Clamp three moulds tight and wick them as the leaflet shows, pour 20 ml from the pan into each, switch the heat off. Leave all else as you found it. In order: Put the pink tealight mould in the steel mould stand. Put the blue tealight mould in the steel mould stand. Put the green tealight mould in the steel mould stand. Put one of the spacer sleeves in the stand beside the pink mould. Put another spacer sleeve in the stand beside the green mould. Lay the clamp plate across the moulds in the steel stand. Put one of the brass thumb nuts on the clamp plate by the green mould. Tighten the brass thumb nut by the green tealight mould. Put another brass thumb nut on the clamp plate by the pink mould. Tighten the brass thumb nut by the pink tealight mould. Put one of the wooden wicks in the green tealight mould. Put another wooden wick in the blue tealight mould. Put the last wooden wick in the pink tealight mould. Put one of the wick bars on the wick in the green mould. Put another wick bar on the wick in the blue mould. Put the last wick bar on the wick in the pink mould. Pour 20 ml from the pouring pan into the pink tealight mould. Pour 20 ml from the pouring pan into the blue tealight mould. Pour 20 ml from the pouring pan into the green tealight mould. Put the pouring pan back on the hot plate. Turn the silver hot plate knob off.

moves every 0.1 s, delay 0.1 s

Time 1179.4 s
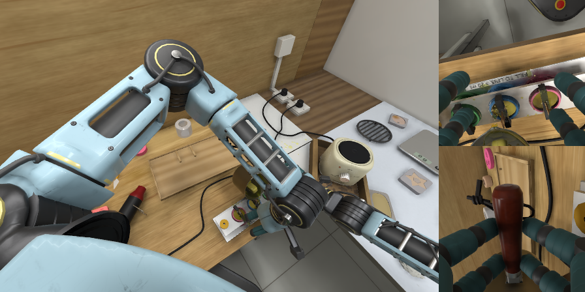C551 R549630330444538574510591460015t518484631i519516630m481514630r481487631e617577230 L534629292495599513404499471070t519543631i519457631m481457631r481543631e481542327 E526551

R497499501494500496500
R496500502491500495500
R497500502491500495500
R498500502493500496500
hold
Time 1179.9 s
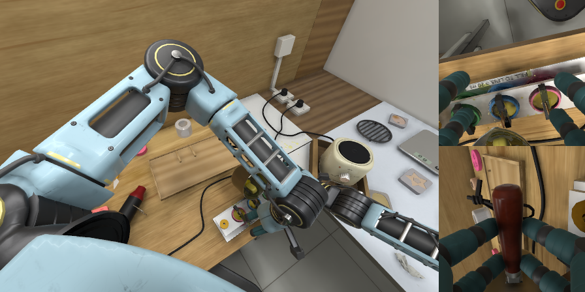C551 R549630331447548570515586452015t518484631i519515630m481514630r481487631e617573234 L534629292495599513404499471070t519543631i519457631m481457631r481543631e481542327 E526551

hold
hold
hold
R501498500 L501500500
R504497502 L503500502
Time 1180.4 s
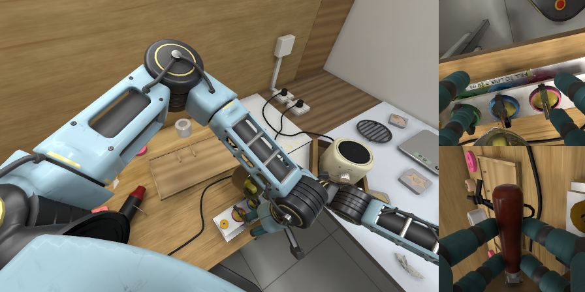C551 R549630331448551569516585450015t518484631i519515630m481514630r481487631e618570236 L534629292495599513404499471070t519543631i519457631m481457631r481543631e481542327 E526551

R509496506 L507500504
R514496509 L510499507
R519497512500500501500 L514499509
R521497514 L516499511
R522498514501500501500 L518500512
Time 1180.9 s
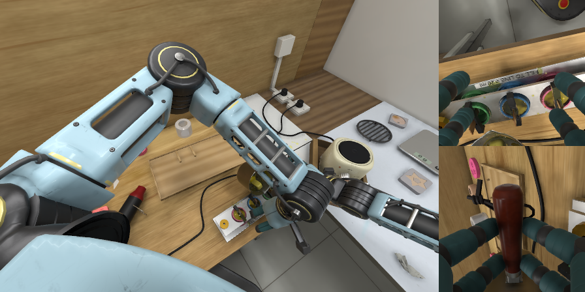C551 R554630334447550569516585450014t518484631i519515630m481514630r481487631e618564239 L538629295495599513404499471070t519543631i519457631m481457631r481543631e482543326 E526551

R520499513502500501500i499462472r499535477 L518500512
R516501509 L516500511
R510502505 L514499509
R505501502m499462474r499535477 L510499507
L507499505
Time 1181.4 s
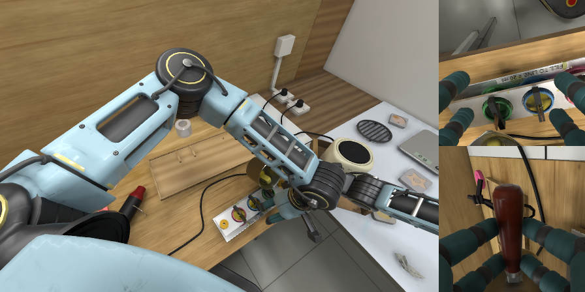C551 R562630339447549569515586451014t519484630i519514630m481514630r481487631e617557245 L546630300495599513404499471070t519543631i519457631m481457631r481543631e485545325 E526551

hold
hold
hold
hold
R498499499501500501500
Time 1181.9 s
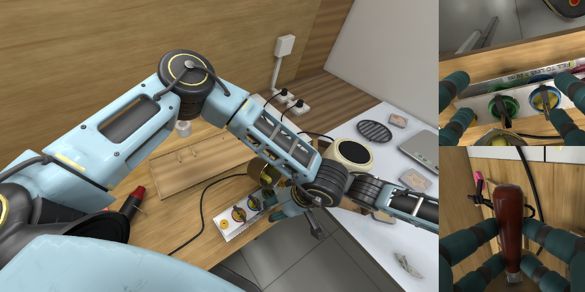C551 R562630339447549570515586451014t519484630i519514630m481514630r481487631e617557245 L547630301495599513404499471070t519543631i519457631m481457631r481543631e486545324 E526551

hold
R499499499501500501500
R499499499501500501500
R499499499502500502500
R499499499503500502500
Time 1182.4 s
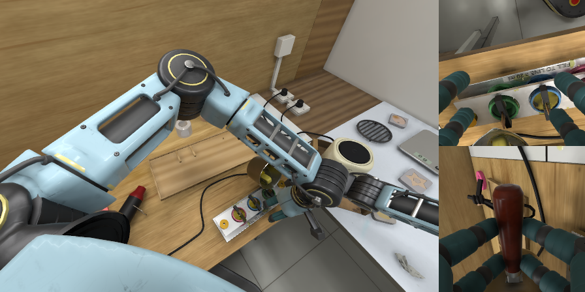C551 R562630339447547570515587453014t519484630i519514630m481514630r481487631e617558244 L547630301495599513404499471070t519543631i519457631m481457631r481543631e486545324 E526551

R500499499503500502500
R499499498503500502500
R499499498503499503500i499463473m499462474r499535477
R499499498503499503500
hold
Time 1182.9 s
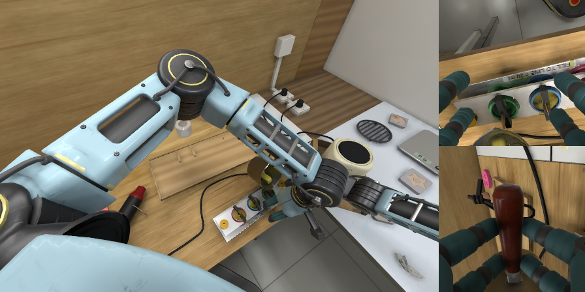C551 R563630339445542572512590457014t519484630i519514630m481514630r481487631e617561242 L547630301495599513404499471070t519543631i519457631m481457631r481543631e486545324 E526551

R499499499502500502500
hold
R499499499501500501500
hold
hold
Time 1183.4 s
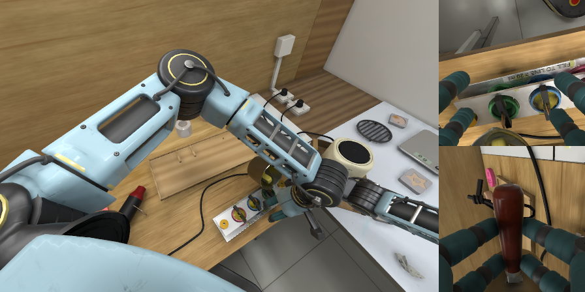C551 R563630339444540573511590459014t519484630i519514630m481514630r481487631e617562242 L547630301495599513404499471070t519543631i519457631m481457631r481543631e486545324 E526551

hold
R499498499501500501500
hold
R499498499501500501500
R499499499501500501500
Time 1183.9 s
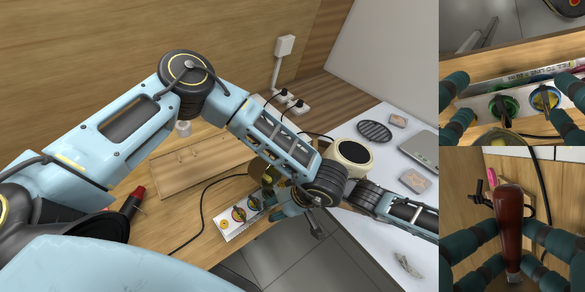C551 R563630339444539573511591460014t519484630i519514630m481514630r481487631e617563242 L547630301495599513404499471070t519543631i519457631m481457631r481543631e486545324 E526551

R499499499501500501500
R499499499501500501500
hold
R498499499
hold
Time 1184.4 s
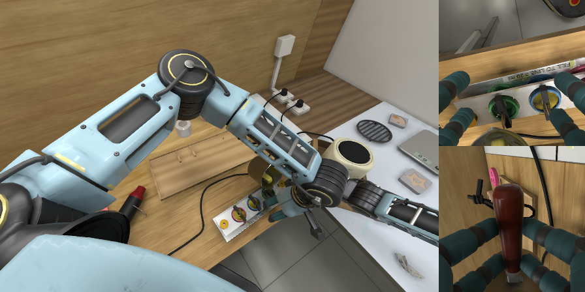C551 R563630339443538573510592461014t519484630i519514630m481514630r481487631e617563241 L547630301495599513404499471070t519543631i519457631m481457631r481543631e486545324 E526551

hold
hold
Ri499463474m499462474r499535477
R499499499501500501500
hold
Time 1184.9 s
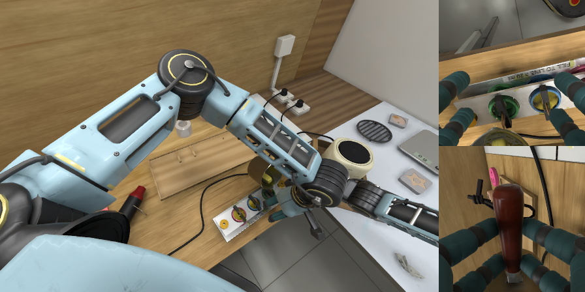C551 R563630339443537573510592461014t519484630i519514630m481514630r481487631e617564241 L547630301495599513404499471070t519543631i519457631m481457631r481543631e486545324 E526551

R499499499501500502500
R499498499
R499498499501500501500
hold
R498499499501500501500
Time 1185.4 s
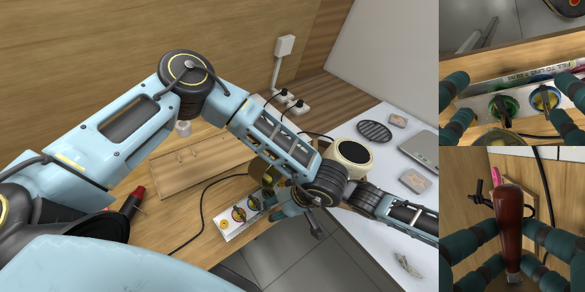C551 R563630338443536574509592462014t519484630i519514630m481514630r481487631e617564241 L547630301495599513404499471070t519543631i519457631m481457631r481543631e486545324 E526551

hold
hold
hold
R499499499
R499498499501500501500
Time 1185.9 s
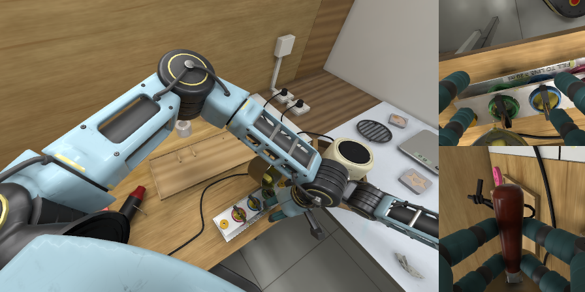C551 R563630338443535574508593463014t519484630i519514630m481514630r481487631e617565240 L547630301495599513404499471070t519543631i519457631m481457631r481543631e486545324 E526551

hold
R499499498501500501500
R499499498501500501500
R499499499501500501500
R499498499501500501500
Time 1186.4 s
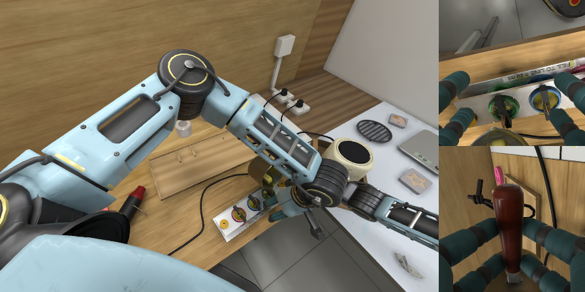C551 R563630338443533575508593464014t519484630i519514630m481514630r481487631e617565240 L547630301495599513404499471070t519543631i519457631m481457631r481543631e486545324 E526551

hold
hold
hold
hold
R499499499501500501500i499463475m499462473r499535476
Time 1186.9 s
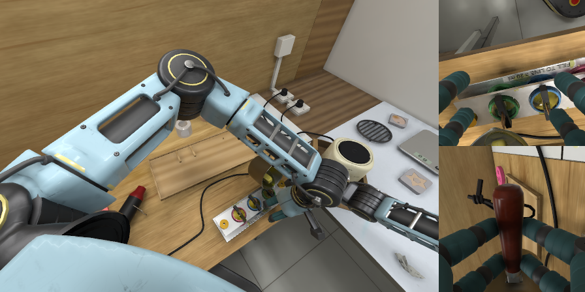C551 R563629338442533575507593465014t519484630i519514630m481514630r481487631e617566239 L547630301495599513404499471070t519543631i519457631m481457631r481543631e486545324 E526551

hold
R499499499502500502500
hold
hold
hold
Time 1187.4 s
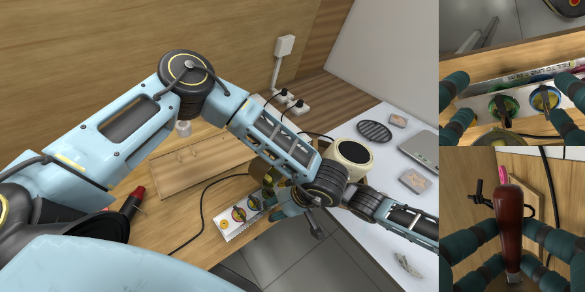C551 R563629338442530576506594467014t519484630i519514630m481514630r481487631e617567239 L547630301495599513404499471070t519543631i519457631m481457631r481543631e486545324 E526551

R499499499501500501500
hold
R499499499502500501500e499500502
hold
R499499499501500502500
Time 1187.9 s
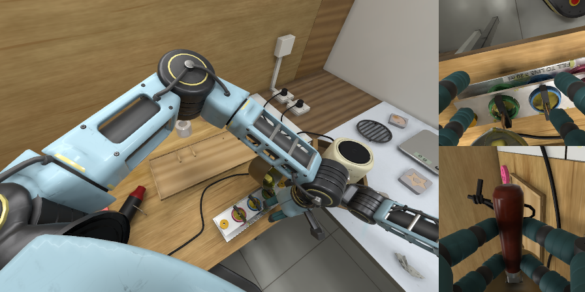C551 R563629338442529576505595468014t519484630i519514630m481514630r481487631e617567239 L547630301495599513404499471070t519543631i519457631m481457631r481543631e486545324 E526551

R499498499501500502500
hold
hold
hold
R499499499501500501500
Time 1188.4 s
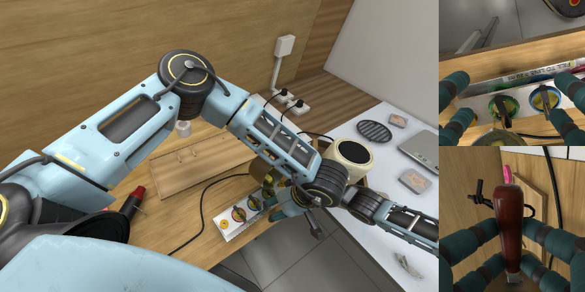C551 R563629338441527576504595470014t519484630i519514630m481514630r481487631e617568239 L547630301495599513404499471070t519543631i519457631m481457631r481543631e486545324 E526551

hold
R499499498502500501500
hold
R499499498502500501500
R499499499501500502500i499464476m499462473r499535476
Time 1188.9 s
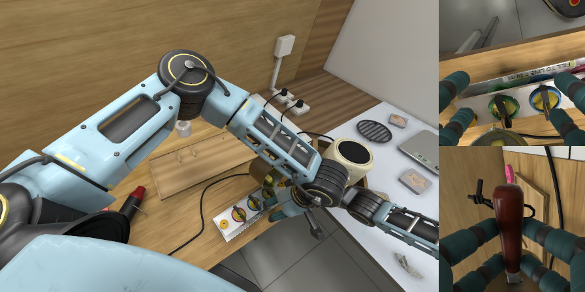C551 R563629338441525577504596471014t519484630i519514630m481514630r481487631e617568238 L547630301495599513404499471070t519543631i519457631m481457631r481543631e486545324 E526551

hold
hold
hold
R499498499501500501500
hold
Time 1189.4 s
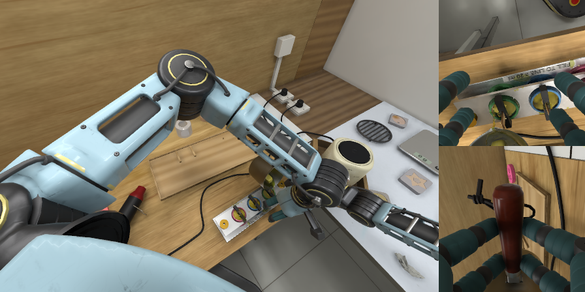C551 R563629338441524577502596472014t519484630i519514630m481514630r481487631e617569238 L547630301495599513404499471070t519543631i519457631m481457631r481543631e486545324 E526551

R499499499502500501500
R499499499502500501500
R499499498502500502500
hold
hold
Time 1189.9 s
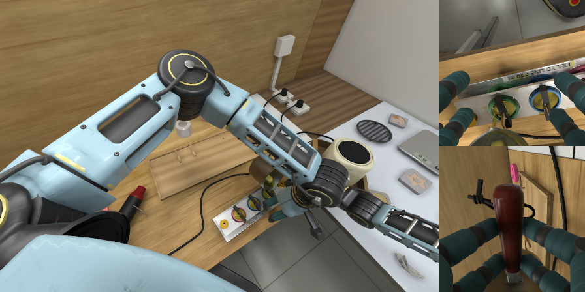C551 R564629337440521578501597475014t519484630i519514630m481514630r481487631e617570238 L547630301495599513404499471070t519543631i519457631m481457631r481543631e486545324 E526551

hold
R498499501497500498500
R497499502494500496500
R496499502492500495500
R496500502491500495500
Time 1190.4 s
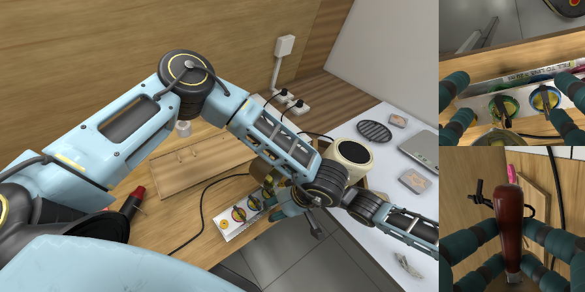C551 R563629338441525577503596471014t519484630i519514630m481514630r481487631e617569238 L547630301495599513404499471070t519543631i519457631m481457631r481543631e486545324 E526551

R497500501493500496500
hold
hold
hold
hold
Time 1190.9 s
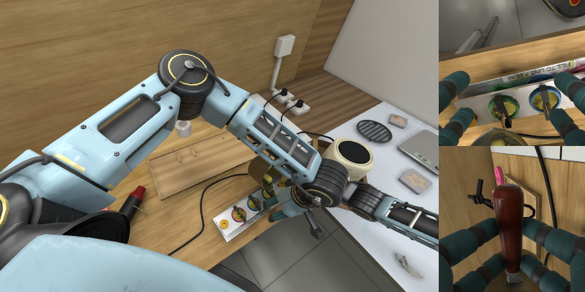C551 R563630338442533575508593464014t519484630i519514630m481514630r481487631e617565240 L547630301495599513404499471070t519543631i519457631m481457631r481543631e486545324 E526551

hold
hold
hold
hold
hold
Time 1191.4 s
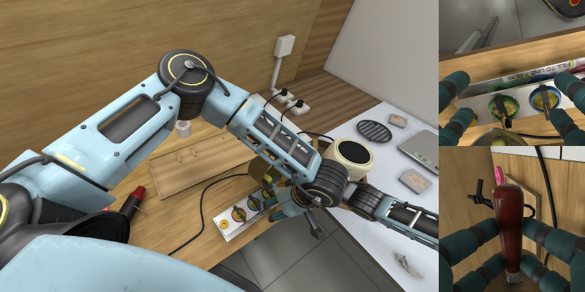C551 R563630338442533575508593464014t519484630i519514630m481514630r481487631e617565240 L547630301495599513404499471070t519543631i519457631m481457631r481543631e486545324 E526551

hold
hold
hold
hold
hold
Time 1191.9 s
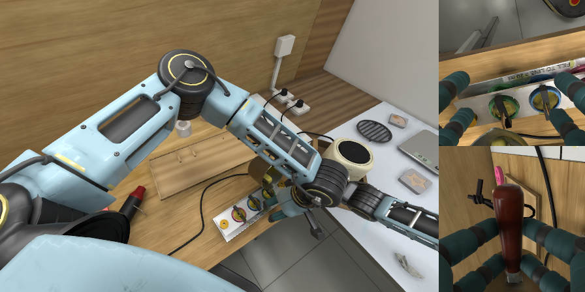C551 R563630338442533575508593464014t519484630i519514630m481514630r481487631e617565240 L547630301495599513404499471070t519543631i519457631m481457631r481543631e486545324 E526551

hold
hold
hold
Rt500526486i499464477m499462473r499536475
hold
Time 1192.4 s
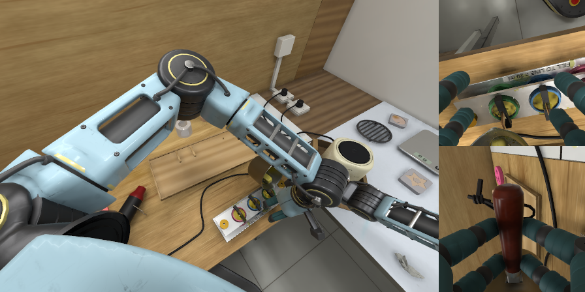C551 R563630338442533575508593464014t519484630i519514630m481514630r481487631e617565240 L547630301495599513404499471070t519543631i519457631m481457631r481543631e486545324 E526551

hold
hold
hold
hold
hold
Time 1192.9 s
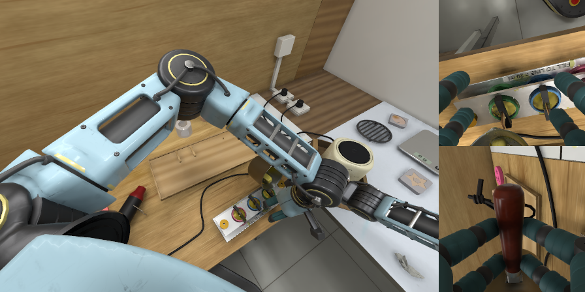C551 R563630338442533575508593464014t519485630i519515630m481514630r481487630e617565240 L547630301495599513404499471070t519543631i519457631m481457631r481543631e486545324 E526551

hold
hold
hold
hold
hold
